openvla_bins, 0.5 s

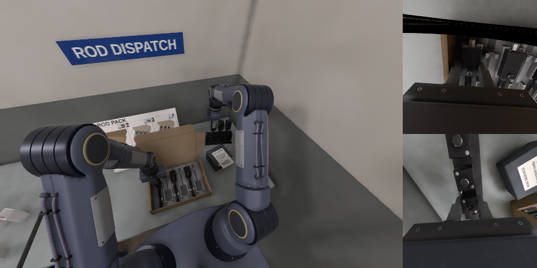R 76 -62 833, 0 67 74, 4 74 -67, 30. L -232 252 716, 0 66 75, 95 -23 20, 33. Base. Head -23 48. Camera 1588, 0 -67 -75

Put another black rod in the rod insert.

128 103 100 128 128 128 0 128 128 128 128 128 128 0 128 128 128 128 128
